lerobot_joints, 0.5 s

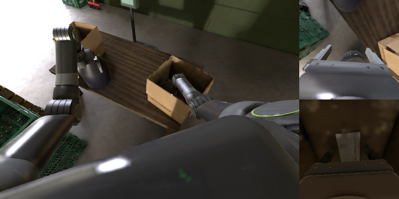R joints 29 15 38 17 -67 -42, 537 -349 32, 0 1 -100, 58 -82 0, 96. L joints 52 1 66 6 -114 13, 648 138 353, 4 0 -100, 0 -100 0, 110. Torso joints 595. Camera 120 -22 849, 48 -16 -86, -31 -95 0
{"right_j1.pos": 29.0, "right_j2.pos": 15.2, "right_j3.pos": 37.6, "right_j4.pos": 16.7, "right_j5.pos": -67.3, "right_j6.pos": -42.1, "right_grip.pos": 87, "left_j1.pos": 52.1, "left_j2.pos": 0.6, "left_j3.pos": 66.1, "left_j4.pos": 5.9, "left_j5.pos": -113.9, "left_j6.pos": 13.4, "left_grip.pos": 100, "t1.pos": 594.6}

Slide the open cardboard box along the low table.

{"right_j1.pos": 29.0, "right_j2.pos": 15.0, "right_j3.pos": 37.3, "right_j4.pos": 16.0, "right_j5.pos": -66.8, "right_j6.pos": -41.8, "right_grip.pos": 100, "left_j1.pos": 52.1, "left_j2.pos": 0.6, "left_j3.pos": 66.1, "left_j4.pos": 5.9, "left_j5.pos": -113.9, "left_j6.pos": 13.4, "left_grip.pos": 100, "t1.pos": 594.6}
